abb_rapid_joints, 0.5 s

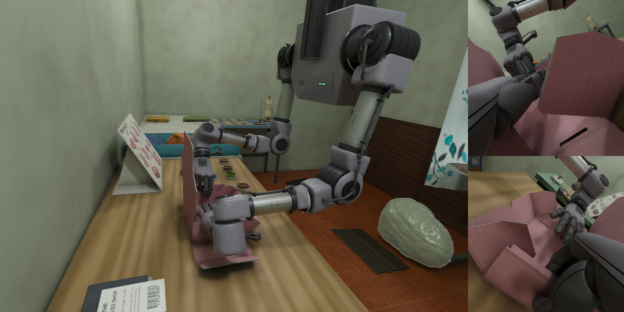R joints 2 -5 102 38 -98 -82, 400 -118 823, 6 10 -99, 2 99 10, 11, tips 16 32 124, 21 57 124, 5 58 124, -12 43 52, -28 40 50. L joints 7 2 80 66 -91 -89, 396 82 780, -5 -46 -89, -2 89 -46, 29, tips 55 -104 74, 30 -143 97, 5 -153 102, -20 -145 97, -44 -122 85. Torso joints 678. Base. Camera 564 726 1256, -29 -91 -31, -96 29 6
T_ROB_R: MoveAbsJ [2.4,-4.8,102.5,38.5,-98.3,-81.6], vmax, fine, tool0;
T_ROB_R: g_MoveTo 10.6;
T_ROB_R: Set_thumb [15.9,32.0,123.7];
T_ROB_R: Set_index [21.4,57.4,124.2];
T_ROB_R: Set_middle [5.0,57.8,123.6];
T_ROB_R: Set_ring [-11.8,42.6,52.4];
T_ROB_R: Set_little [-27.8,40.3,50.5];
T_ROB_L: MoveAbsJ [7.2,1.9,80.4,66.5,-90.9,-89.5], vmax, fine, tool0;
T_ROB_L: g_MoveTo 29.4;
T_ROB_L: Set_thumb [55.4,-103.6,74.3];
T_ROB_L: Set_index [30.3,-143.2,97.1];
T_ROB_L: Set_middle [5.0,-152.8,102.3];
T_ROB_L: Set_ring [-20.1,-144.7,97.4];
T_ROB_L: Set_little [-44.2,-121.8,85.0];
Set_torso [677.7];
Set_base [0.0,0.0,0.0];

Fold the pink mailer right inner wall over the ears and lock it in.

T_ROB_R: MoveAbsJ [3.1,-4.6,101.9,38.5,-100.2,-79.2], vmax, fine, tool0;
T_ROB_R: g_MoveTo 16.2;
T_ROB_R: Set_thumb [14.8,31.9,123.2];
T_ROB_R: Set_index [21.9,63.2,125.2];
T_ROB_R: Set_middle [5.0,63.1,124.6];
T_ROB_R: Set_ring [-11.8,41.7,66.4];
T_ROB_R: Set_little [-27.8,39.3,54.0];
T_ROB_L: MoveAbsJ [7.6,2.2,78.8,67.4,-91.3,-89.0], vmax, fine, tool0;
T_ROB_L: g_MoveTo 29.6;
T_ROB_L: Set_index [30.2,-143.5,96.5];
T_ROB_L: Set_ring [-20.2,-144.4,97.6];
T_ROB_L: Set_little [-44.5,-121.8,84.9];
Set_torso [676.2];
